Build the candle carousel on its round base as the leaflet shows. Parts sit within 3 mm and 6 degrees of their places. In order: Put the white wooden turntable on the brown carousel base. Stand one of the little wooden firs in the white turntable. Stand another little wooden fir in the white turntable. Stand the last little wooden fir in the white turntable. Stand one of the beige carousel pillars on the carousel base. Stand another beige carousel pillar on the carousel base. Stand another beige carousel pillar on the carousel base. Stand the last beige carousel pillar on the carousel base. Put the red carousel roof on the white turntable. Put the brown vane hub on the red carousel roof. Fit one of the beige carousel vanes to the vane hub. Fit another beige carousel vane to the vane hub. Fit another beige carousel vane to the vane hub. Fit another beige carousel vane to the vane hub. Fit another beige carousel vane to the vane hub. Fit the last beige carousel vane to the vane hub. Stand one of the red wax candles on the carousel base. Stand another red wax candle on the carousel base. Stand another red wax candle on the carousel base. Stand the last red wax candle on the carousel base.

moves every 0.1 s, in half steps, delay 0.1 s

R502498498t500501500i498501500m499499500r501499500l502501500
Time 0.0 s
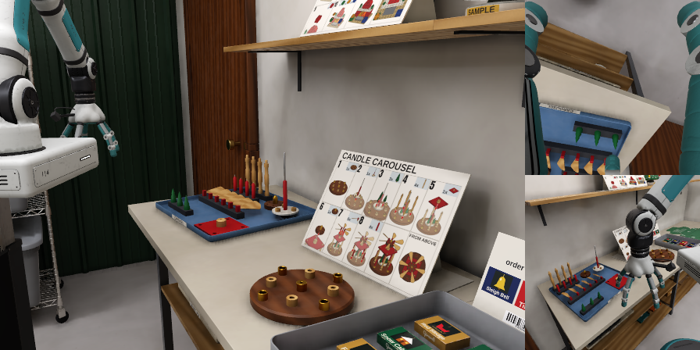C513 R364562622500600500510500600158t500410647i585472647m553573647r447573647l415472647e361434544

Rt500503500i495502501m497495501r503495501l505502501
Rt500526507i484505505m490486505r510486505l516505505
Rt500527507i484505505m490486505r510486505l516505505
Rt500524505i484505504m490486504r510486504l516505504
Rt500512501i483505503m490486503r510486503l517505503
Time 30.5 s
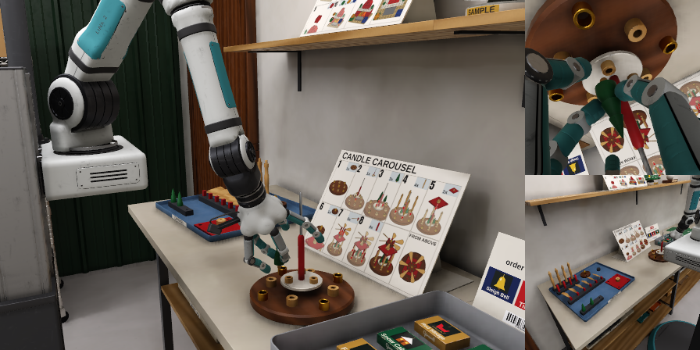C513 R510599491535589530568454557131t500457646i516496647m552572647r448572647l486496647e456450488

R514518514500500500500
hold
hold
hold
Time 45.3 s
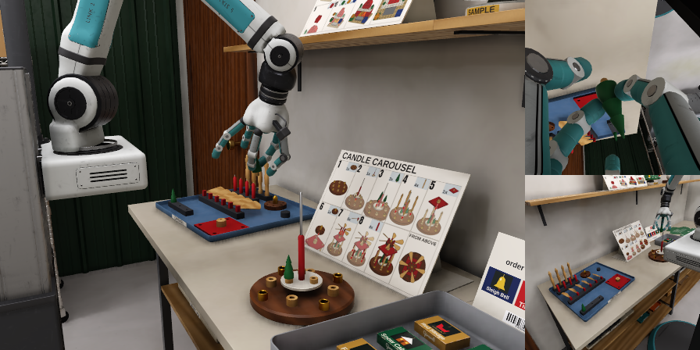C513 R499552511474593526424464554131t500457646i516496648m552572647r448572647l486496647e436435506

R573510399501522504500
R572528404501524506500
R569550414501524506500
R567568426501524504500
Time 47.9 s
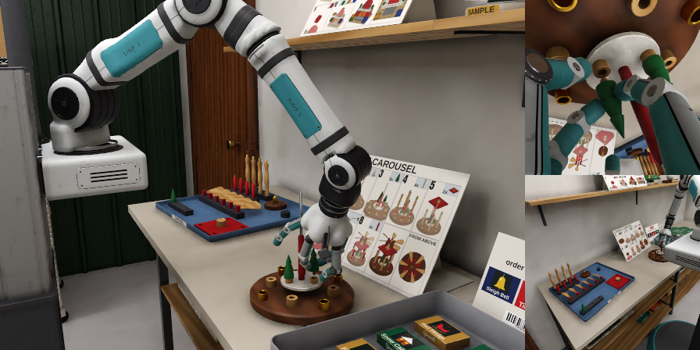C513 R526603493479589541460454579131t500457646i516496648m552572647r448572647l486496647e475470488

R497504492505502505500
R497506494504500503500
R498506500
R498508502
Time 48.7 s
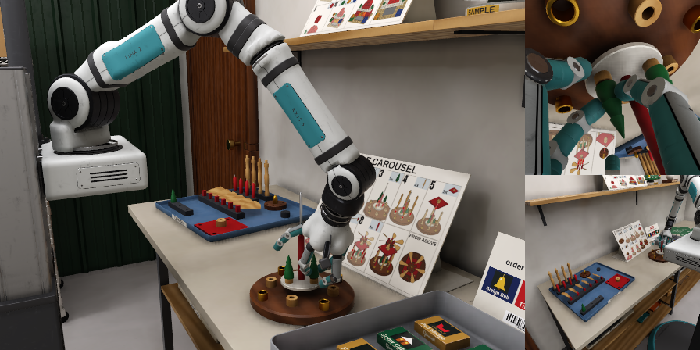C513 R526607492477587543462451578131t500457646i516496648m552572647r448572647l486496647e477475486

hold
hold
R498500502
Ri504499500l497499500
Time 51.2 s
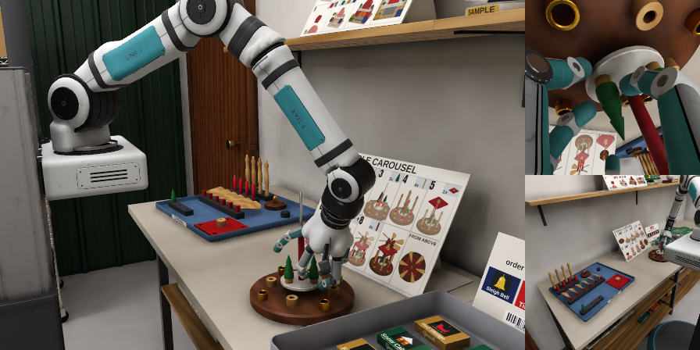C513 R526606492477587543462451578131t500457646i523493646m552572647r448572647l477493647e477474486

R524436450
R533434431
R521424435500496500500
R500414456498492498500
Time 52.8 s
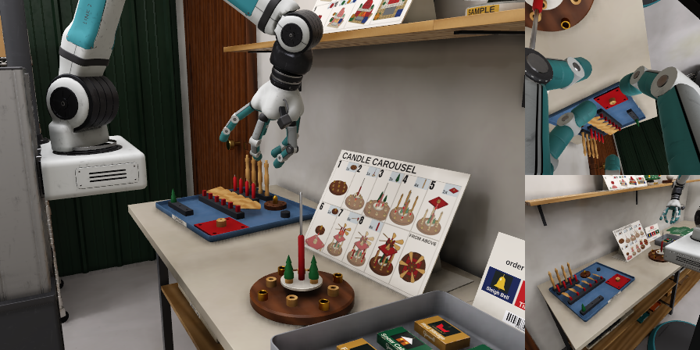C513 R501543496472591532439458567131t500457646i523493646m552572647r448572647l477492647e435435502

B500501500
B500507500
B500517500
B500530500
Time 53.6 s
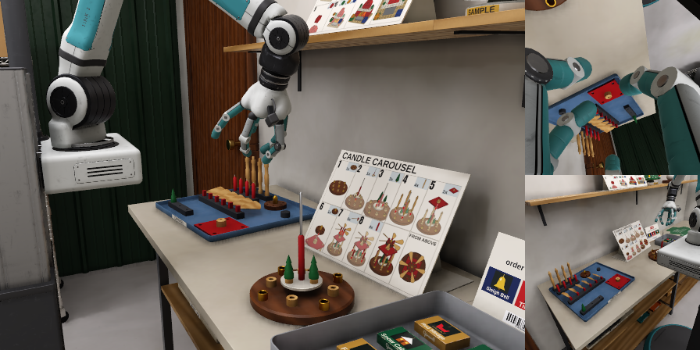C513 R492543515472590533439457567131t500457646i523493646m552572647r448572647l477492647e425435524

B500561500
B500559500
B500554500
B500547500
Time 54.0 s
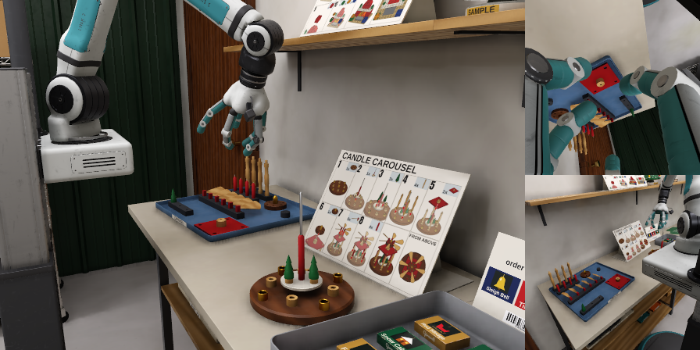C513 R481543539472590532439457567131t500457646i523493646m552572647r448572647l477492647e414435547

B500538500
B500527499
B500515499
hold
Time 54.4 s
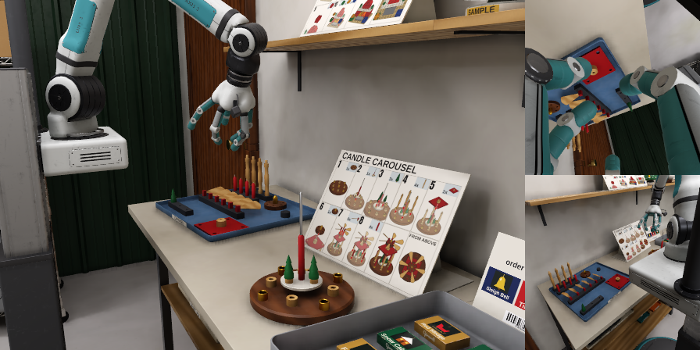C513 R475543553473591532439458567131t500457646i523493646m552572647r448572647l477492647e409435559

hold
hold
hold
hold
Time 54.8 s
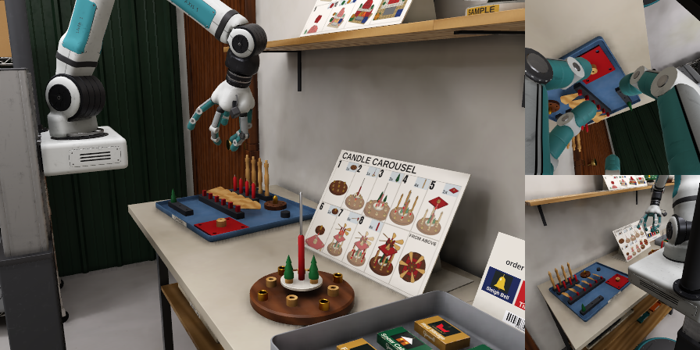C513 R475544552472590533440457567131t500457646i523493646m552572647r448572647l477492647e409435559

hold
hold
hold
R478518543500490498500
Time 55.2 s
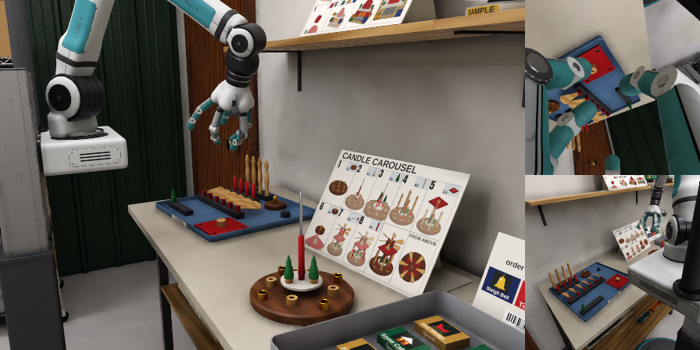C513 R475543552472590533440457567131t500457646i523493646m552572647r448572647l477492647e409435559

R456536591497478496500
R448542610496474497500
R448540608497474496500
R449542604499476496500
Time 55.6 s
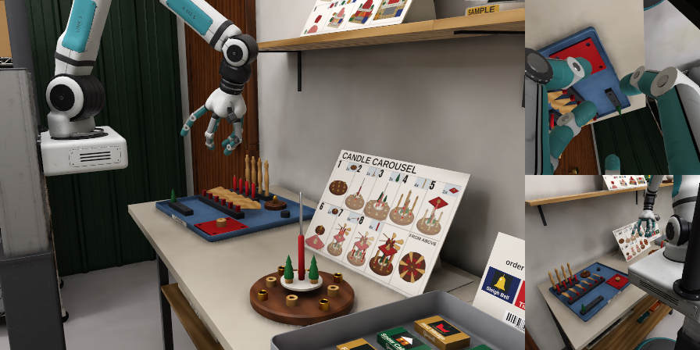C513 R466551571470592526429460558131t500457646i523493646m552572647r448572647l477492647e404432566

R449542602500476498500
R449542604498476498500
R451542603498476498500
R451542603500474500500
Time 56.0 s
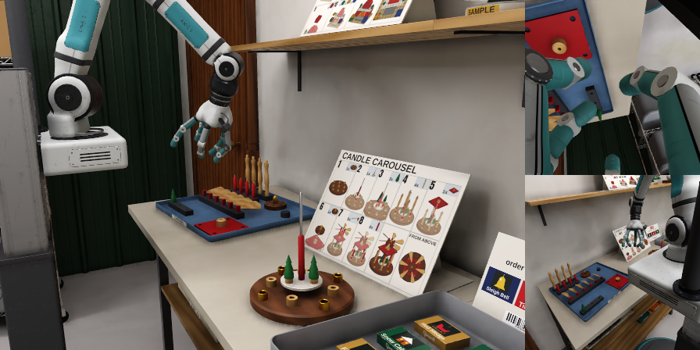C513 R455561594467593518419462544131t500457646i523493646m552572647r448572647l477492647e404432574

R451542603500474500500
R449542604500476500500
R450542606502476502500
R451542603502476502500
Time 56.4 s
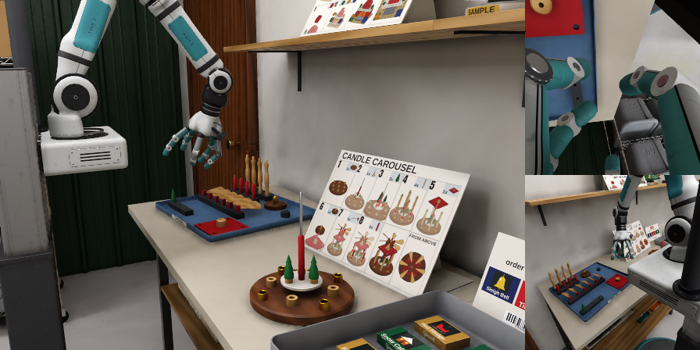C513 R445570617464593510411463528131t500457646i523493646m552572647r448572647l477492647e408435585

R451542603502476502500
R451542603502474502500
R451542603501476504500
R452542605501476504500
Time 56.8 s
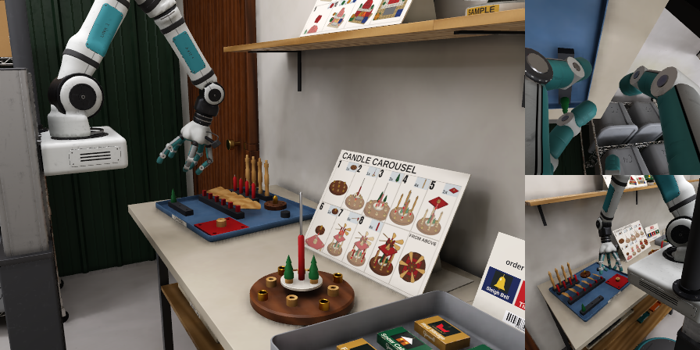C513 R434580640461592502408461510131t500457646i523493646m552572647r448572647l477492647e412442601

R452542605503476504500
R451542603503476506500
R451542603503476506500
R451542603503476506500
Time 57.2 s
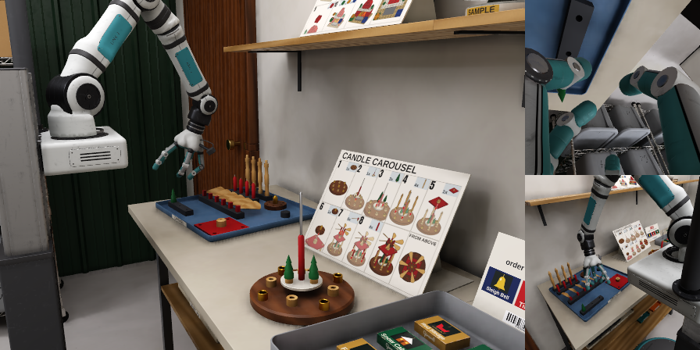C513 R423590663458591494409458493131t500457646i523493646m552572647r448572647l477492647e413453619

R455546599503478506500
R467556571503484506500
R481562541503490504500
R492540515
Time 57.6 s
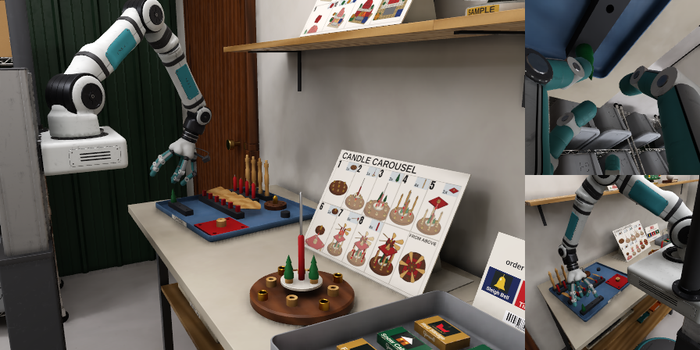C513 R414601681456589488413455479131t500457646i523493646m552572647r448572647l477492647e412467634

R498512502
hold
R500498498
hold
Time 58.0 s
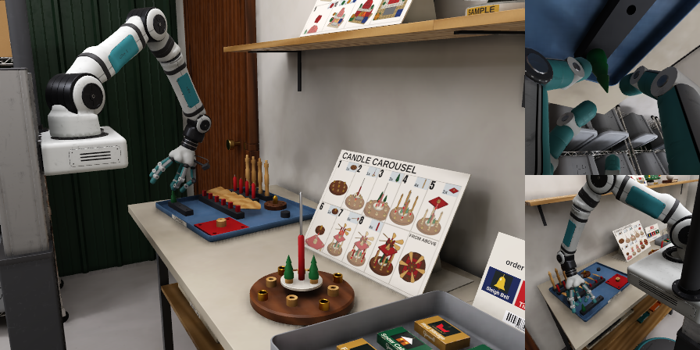C513 R414605682456589489414455478131t500457646i523493646m552572647r448572647l477492647e412468634

hold
R501498496
hold
hold
R500498498
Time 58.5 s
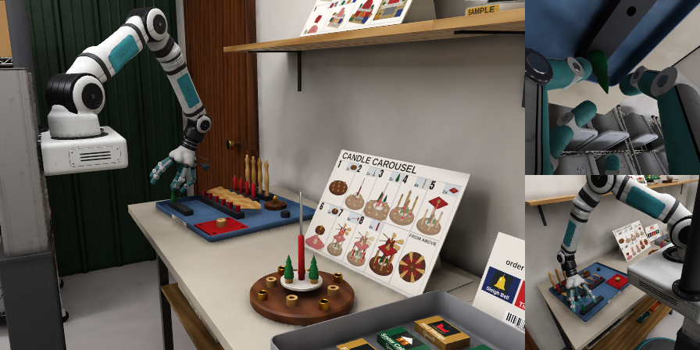C513 R414605682456589489414455478131t500457646i523493646m552572647r448572647l477492647e412468634

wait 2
R499522496
R500544498
R500550498
R500538498
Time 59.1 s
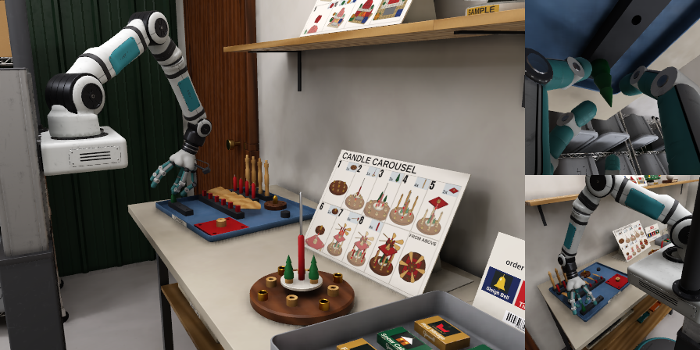C513 R414612682456589489414455478131t500457646i523493646m552572647r448572647l477492647e414474637

R499520496
hold
hold
hold
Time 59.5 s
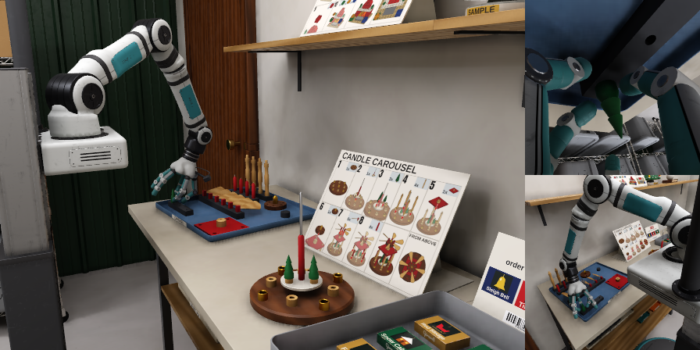C513 R414616682456589489414455478131t500457646i523493646m552572647r448572647l477492647e415475638

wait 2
Ri496501500l503501500
hold
Rl503501500
Ri496501500l503501500
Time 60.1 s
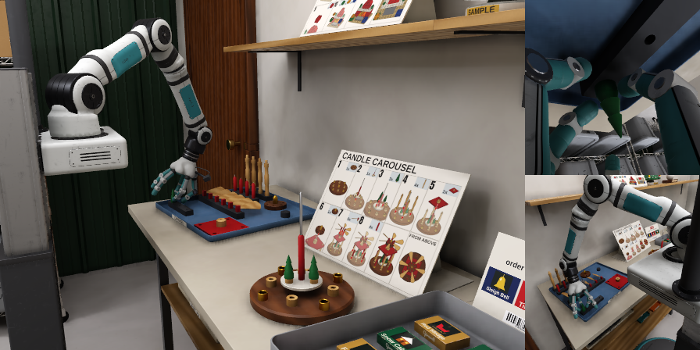C513 R414616682456589489414455478131t500457646i519494646m552572647r448572647l480493647e415475638

Rl503501500
Ri496501500l503501500
Ri496501500l504501500
Ri496501499l505502499
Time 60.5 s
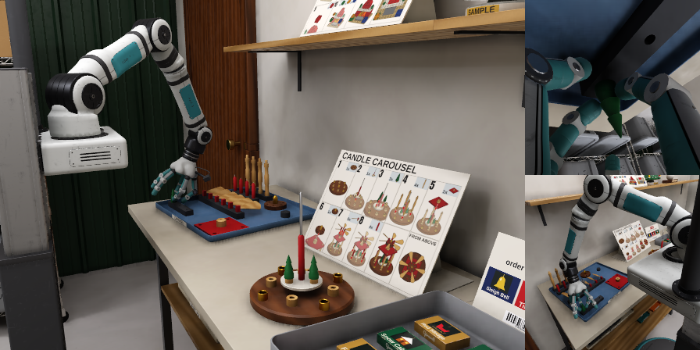C513 R414616682456589489414455478131t500457646i516495647m552572647r448572647l483494647e415475638

Ri495502498l505502498
Ri494502498l506502498
hold
Rl506501498
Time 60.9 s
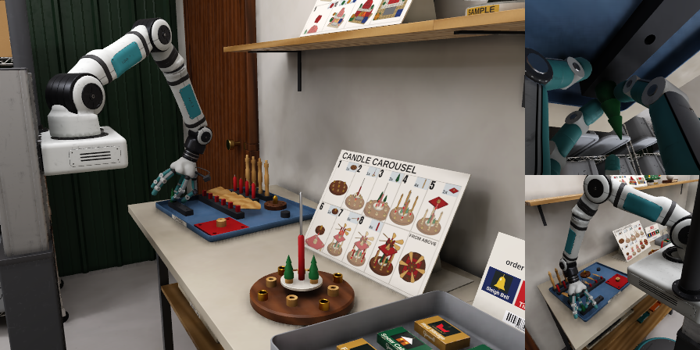C513 R414616682456589489414455478131t500457646i514496647m552572647r448572647l484496647e415475638

R500494498i495500498
R501474494498502500500
R506452485496510499500
R523454459485530492500
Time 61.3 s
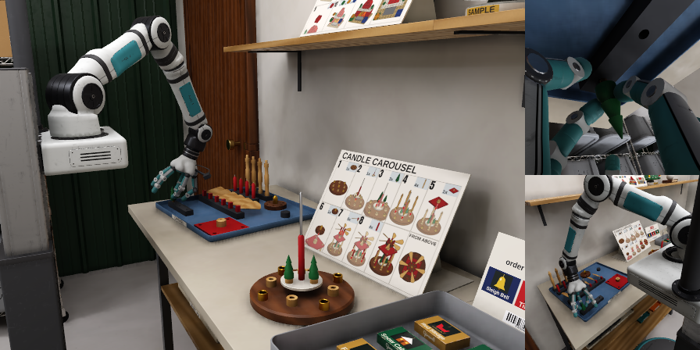C513 R415611681456589489413455482131t500457646i514496647m552572647r448572647l484496648e414471636

R539468432474548485500
R550480419467558482500
R551486416467562482500
R549488417469562480500
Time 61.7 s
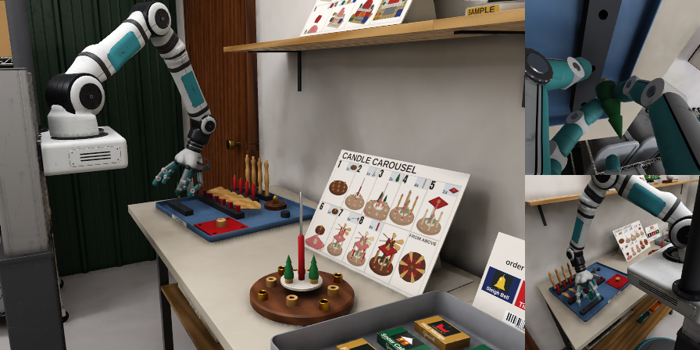C513 R425606665462591486410467528131t500457646i514496647m552572647r448572647l484496648e418463627

R549488417469562480500
R549488415469562480500
R551488414471564478500
R551488416472564475500
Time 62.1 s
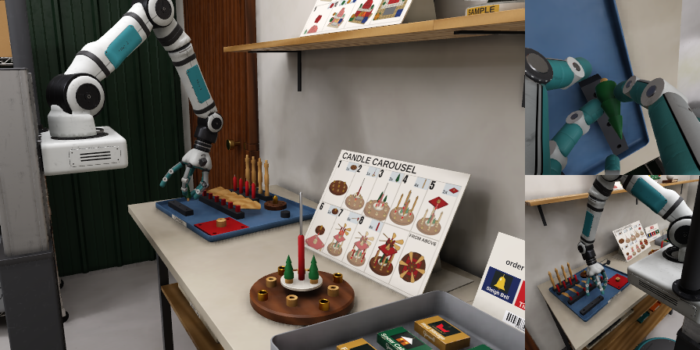C513 R437603647468593482432491573131t500457646i514496647m552572647r448572647l484496648e421458618

R551488416475564477500
R549488417475564477500
R549488415474564475500
R551488416476564475500
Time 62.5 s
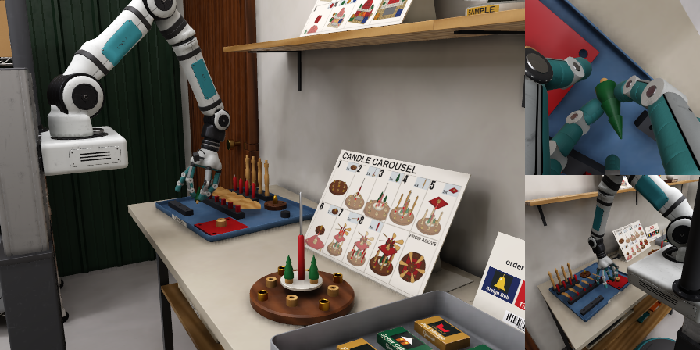C513 R448601628475594478475516596131t500457646i514496647m552572647r448572647l484496648e425453609

R551488416478564475500
R551488414480564472500
R549490415480564472500
R549488417482564472500
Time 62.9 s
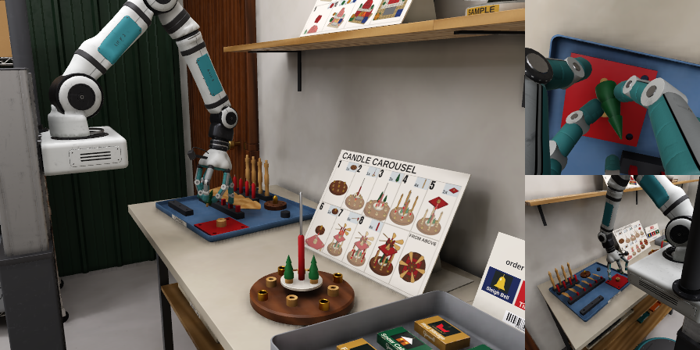C513 R460599610482595474527530592131t500457646i514496647m552572647r448572647l484496648e428451600

R549488417484564470500
R551488416484566470500
R551488416486566470500
R551490416488564469500
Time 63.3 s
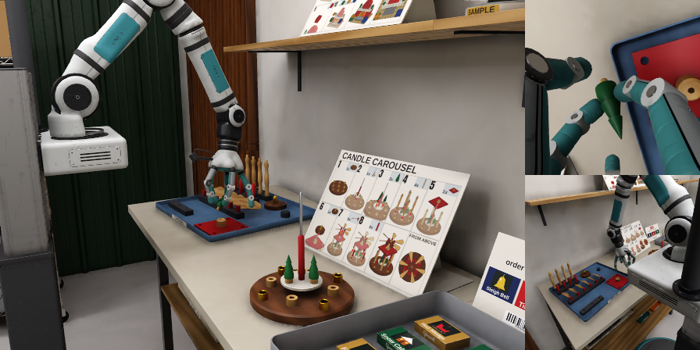C513 R471597592489595471573527562131t500457646i514496647m552572647r448572647l484496648e430449591

R551490416488564469500
R551488416490564467500
R551488416490564467500
R549488417492566467500
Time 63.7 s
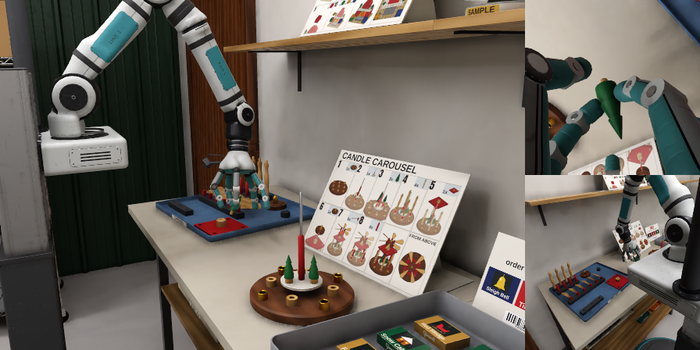C513 R482594573496594467598510517131t500457646i514496647m552572647r448572647l484496648e433449582

R549490417493564467500
R551490416495564464500
R551488416495564464500
R549488417497564464500
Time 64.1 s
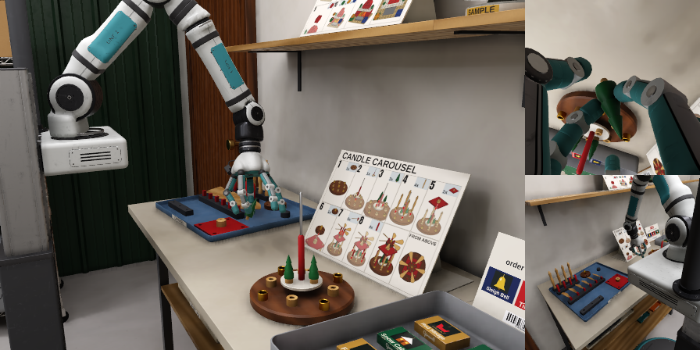C513 R494592555503593463594484469131t500457646i514496647m552572647r448572647l484496648e435450573

R550488419499562464500
R550488419499562462500
R549490417499562462500
R551494412501560464500
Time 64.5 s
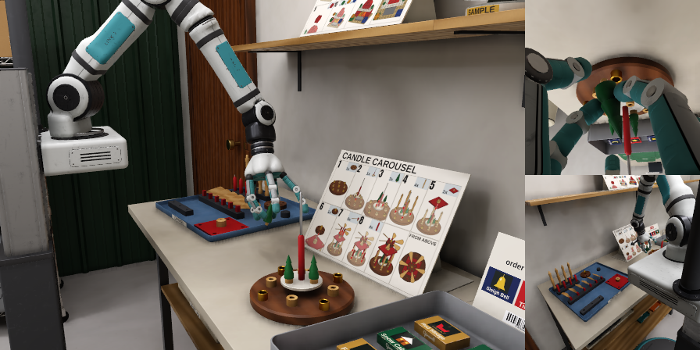C513 R505590537510591460561462431131t500457646i514496647m552572647r448572647l484496648e438452565

R550498408503554465500
R546514405503538475500
R538528406500520486500
R529538417499508494500
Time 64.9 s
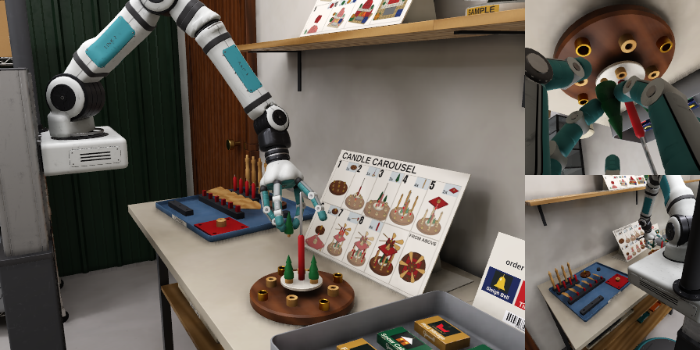C513 R516593516515589458530455416131t500457646i514496647m552572647r448572647l484496648e443459556

R521540435
R516538451
R510532466
R504518483
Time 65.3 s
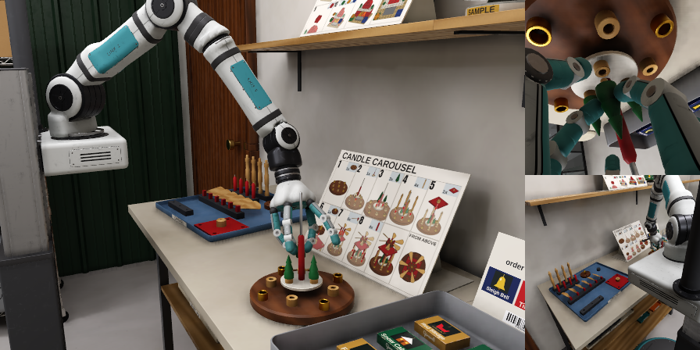C513 R520602504515589457529455416131t500457646i514496647m552572647r448572647l484496648e448467549

hold
hold
hold
hold
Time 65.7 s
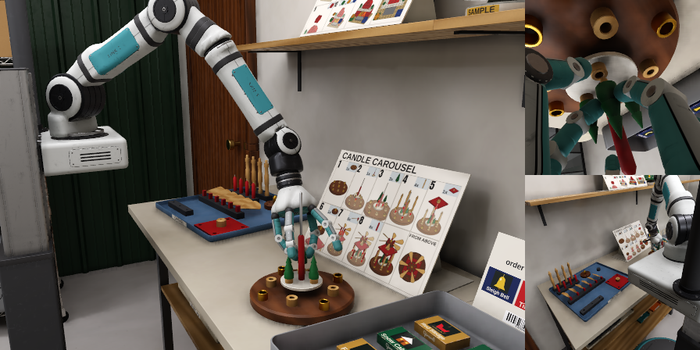C513 R520603504515589457529455416131t500457646i514496647m552572647r448572647l484496648e449468548

hold
hold
R496498503
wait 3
R496500501498500500500
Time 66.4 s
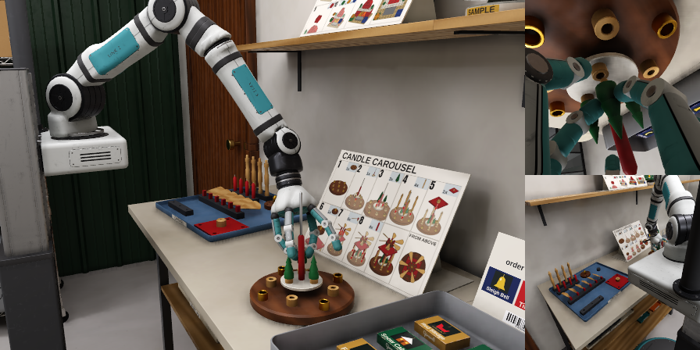C513 R520603504515589457529455416131t500457646i514496647m552572647r448572647l484496648e449468549

R496504501496500499500
R496506501496500499500
R496506501
R498508500
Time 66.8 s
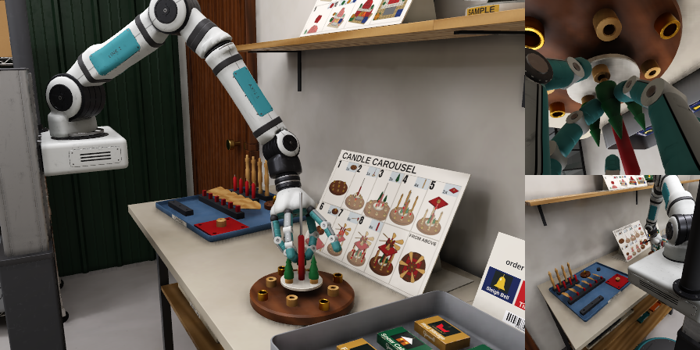C513 R520604504515588455529452417131t500457646i514496647m552572647r448572647l484496648e449469549

R498510500
R498510500
R498508500
R498504500
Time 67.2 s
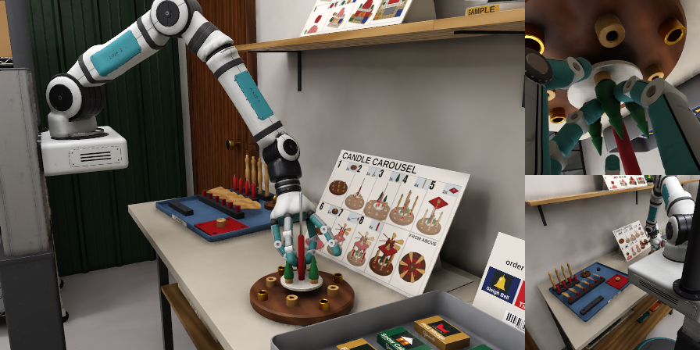C513 R520607504515588455529453417131t500457646i514496647m552572647r448572647l484496648e450471549

hold
hold
Ri504499500l497499500
hold
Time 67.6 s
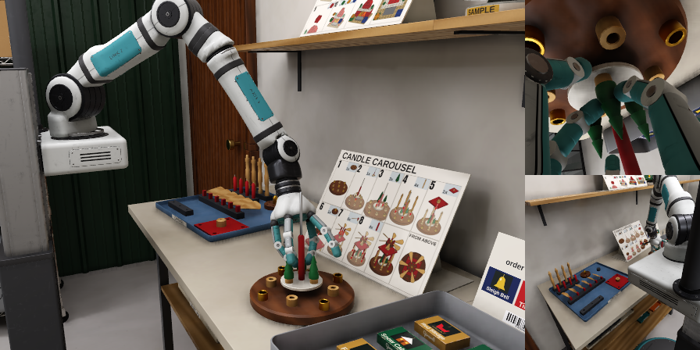C513 R520607504515588455529452417131t500457646i515496647m552572647r448572647l484496647e450471549

Rl497499500
Ri503499500l497499500
Ri503498500l497498500
Ri503498500l497498500
Ri503498500l497498500
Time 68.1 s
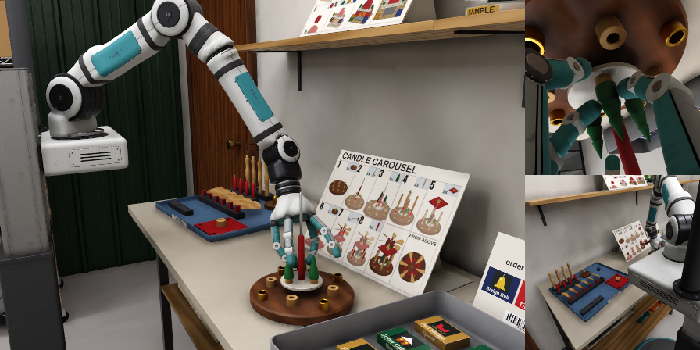C513 R520607504515588455529453417131t500457646i520494647m552572647r448572647l480494647e450471549

Ri503499500l497499500
Rl498499499
hold
hold
R492470513t500503500i499500500m498497500r502497500l501500500
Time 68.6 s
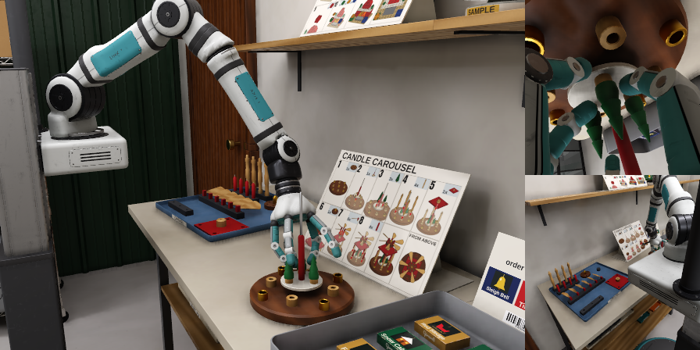C513 R520607504515588455529453417131t500457646i523493647m552572647r448572647l477492646e450471549

R488442530t500507500m496494500r504494500
R480430559t500510500m494492500r506492500
R469436585t500511500m494492500r506492500
R467446603501496504500t500511500m494492500r506492500
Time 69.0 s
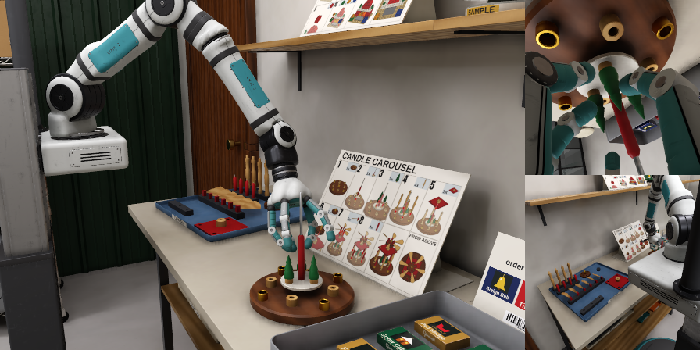C513 R517596513516588455529452417114t500465646i522493647m547565647r453565647l478492646e444459556

R469460613503492506500t500510500m494491500r506491500
R472474619503486508500t500505500m493491500r507491500
R476484622505480509500t500503500m493491500r507491500
R478490622506476511500m493491500r507491500
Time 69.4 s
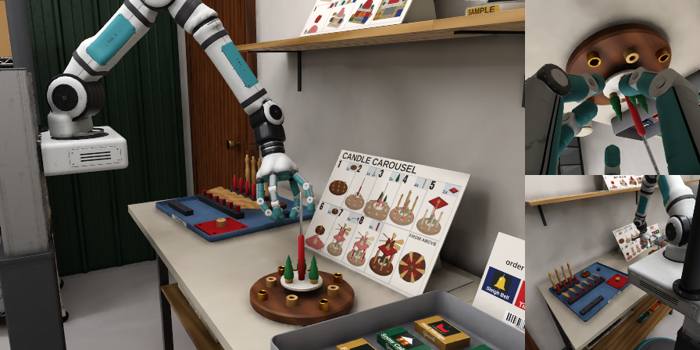C513 R511588538516589458538455419090t500476647i522493647m540555647r460555647l478492646e437451568

R480492622506474511500m493491500r507491500
R480492624505474509500m493491500r507491500
R480490624507476509500m493490500r507490500
R478490624507476509500m493490500r507490500
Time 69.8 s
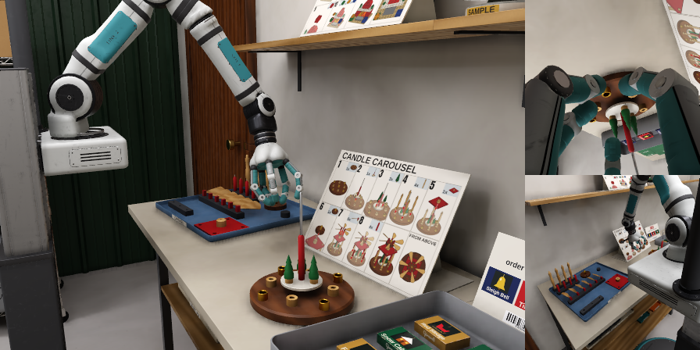C513 R507586566517592464556461427072t500477647i522493647m532544647r468544647l478492646e433448579

R478492622505474509500m493490500r507490500
R480492622505474509500m493490500r507490500
R480490622507474509500m493490500r507490500
R480490622507474507500m493490500r507490500
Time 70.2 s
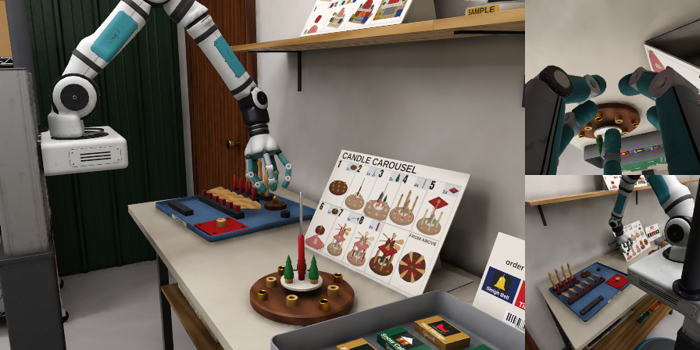C513 R502584593516594470571468438053t500477647i522493647m523532647r477532647l478492646e429448590

R482490621507474507500m493490500r507490500
R480490622507474507500m493490500r507490500
R480490622507474505500t500504498i495502497m497496497r503496497l505502497
R480492622505474505500t500501500i500500499m499498499r501498499l500501500
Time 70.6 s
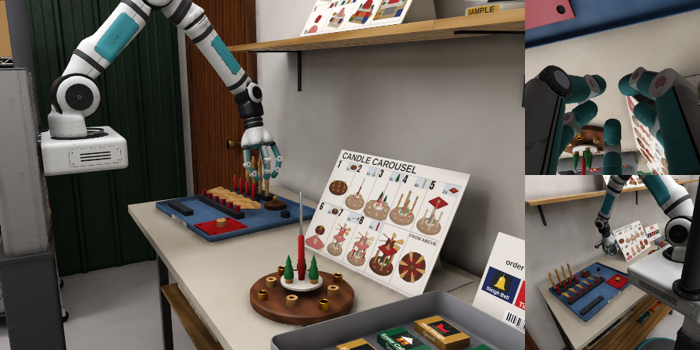C513 R498582621517596478584474452034t500477647i522493647m515521647r485521647l479493646e426449600

R482492621505474505500t500499500m499499500r501499500
R482490619506474503500t500498501i503499501m499498501r501498501
R482490619506474503500
R480488620506474503500l499499500
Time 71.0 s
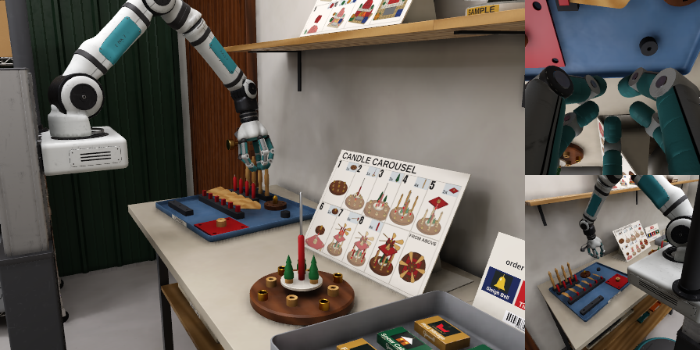C513 R494581648518597484592478469031t500477646i521493646m514519646r486519646l479493646e424453610

R480490620506474503500
R480490620506474503500
R480490620506474503500
R480490620506472501500
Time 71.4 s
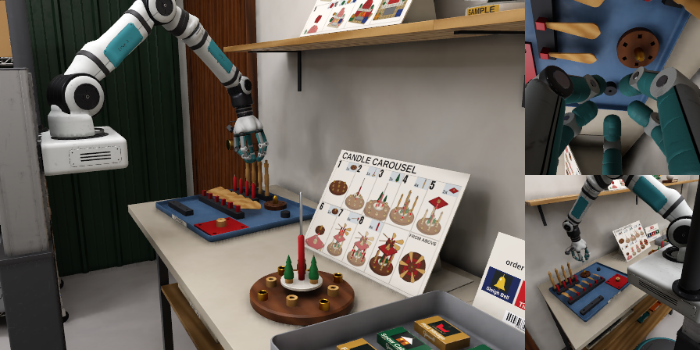C513 R490579676518598491597481487030t500477647i522493646m514518646r486518646l478493646e422460620

R482490619506472501500
R482488619506474499500
R480488620506474499500
R480490620506474499500
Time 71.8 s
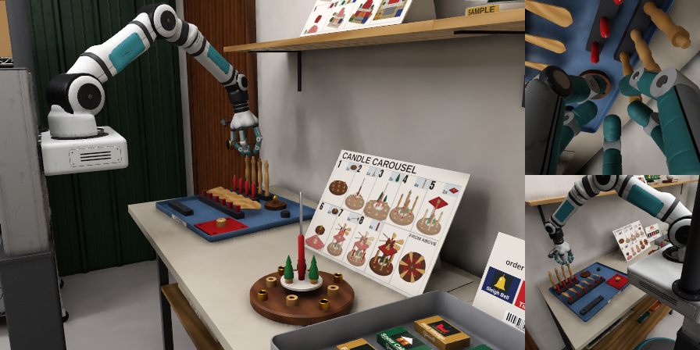C513 R486577703518598498598482507030t500477647i522493646m514518646r486518646l478493646e421471631

R481496614506474499500
R485520585504480499500
R491540552504488499500
R495530523502494500500
